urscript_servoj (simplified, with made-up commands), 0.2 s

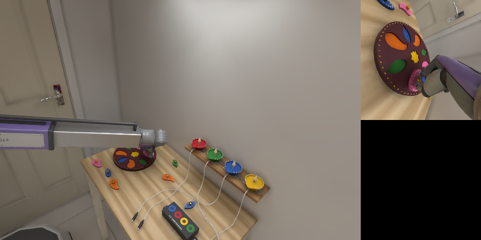R joints 24 79 318 41 -93 -145, 790 -188 44, 37 13 -92, -34 94 0, 0, tips 16 39 121, 16 61 122, 7 32 70, -8 29 64, -17 31 57. Torso joints 690. Base. Camera 293 -934 825, 59 61 -53, 75 -66 8
servoj([0.4129, 1.3756, 0.318, 0.7073, -1.6152, -2.5273])
rq_move(255)
set_thumb([0.016, 0.039, 0.121])
set_index([0.016, 0.061, 0.122])
set_middle([0.007, 0.032, 0.070])
set_ring([-0.008, 0.029, 0.064])
set_little([-0.017, 0.031, 0.057])
set_torso([0.690])
set_base([0.000, 0.000, 0.0000])

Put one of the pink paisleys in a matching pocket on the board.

servoj([0.4128, 1.3747, 0.317, 0.7073, -1.6138, -2.5269])
set_thumb([0.017, 0.053, 0.116])
set_index([0.018, 0.047, 0.118])
set_ring([-0.008, 0.029, 0.063])
set_little([-0.016, 0.031, 0.058])
